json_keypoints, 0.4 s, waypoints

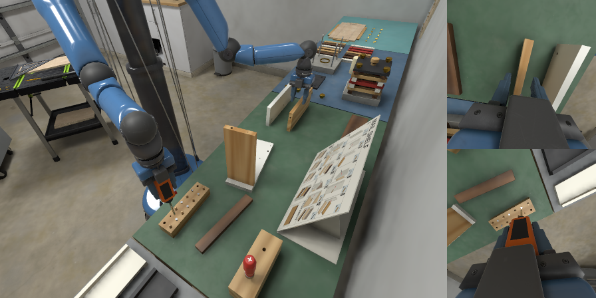R 636 -50 1022, 0 0 -100, 29 -96 0, 46. L 310 625 934, 6 -5 -100, -81 -58 -2, 44. Base. Camera 1080 3 1557, -68 21 -70, 35 93 -7
{"right": {"points": [636.3, -49.9, 1141.8, 627.0, -18.4, 1021.8, 645.8, -81.7, 1021.9]}, "left": {"points": [302.3, 631.4, 1053.6, 283.9, 606.7, 933.3, 336.0, 644.2, 934.7]}, "base": [0.0, 0.0, 0.000]}

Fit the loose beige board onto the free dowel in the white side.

{"right": {"points": [636.2, -50.7, 1142.8, 628.0, -23.6, 1022.8, 644.2, -78.0, 1022.9]}, "left": {"points": [283.0, 664.6, 1054.2, 256.8, 646.4, 934.2, 309.4, 683.2, 934.3]}, "base": [0.1, 0.0, 0.000]}
